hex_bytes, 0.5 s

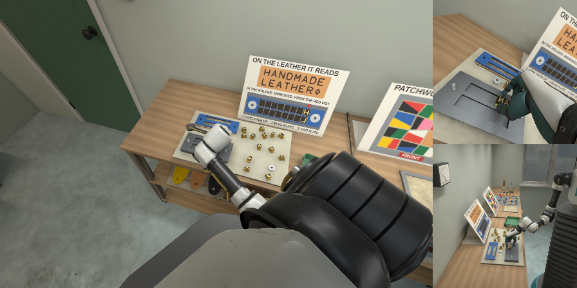R -11 683 494, -17 98 9, 32 -3 95, 13, tips 16 26 124, 15 66 126, 7 44 67, -10 41 60, -22 40 54. Base. Head -38 55. Camera 739, 0 82 57, 100 0 0

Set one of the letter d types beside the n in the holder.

74EB4D7AB8425A29DFD688007E87FE8098007FB7FD7FF8278017F98578077E883E800800800800800
